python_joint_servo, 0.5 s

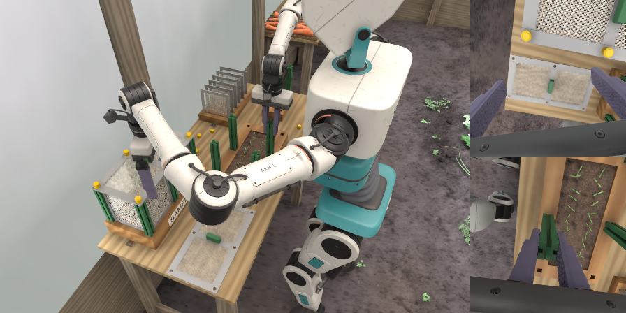R joints 111 17 -106 122 -77 71 4, 303 -27 201, 0 0 -100, 100 9 0, 24. L joints 109 67 -93 94 -81 104 -127, 450 400 307, 0 0 -100, 42 -91 0, 128. Torso joints 382. Base. Camera -82 867 1025, 37 -61 -70, -87 -48 -4
right.servo_j([1.944, 0.292, -1.856, 2.124, -1.342, 1.245, 0.078])
right.gripper.move(0.024)
left.servo_j([1.903, 1.165, -1.624, 1.635, -1.421, 1.812, -2.224])
left.gripper.move(0.128)
torso.move(0.382)
base.move(0.000, 0.000, 0.000)

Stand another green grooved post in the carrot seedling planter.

right.servo_j([1.915, 0.282, -1.886, 2.124, -1.387, 1.221, 0.093])
right.gripper.move(0.038)
left.servo_j([1.902, 1.165, -1.624, 1.634, -1.421, 1.812, -2.224])
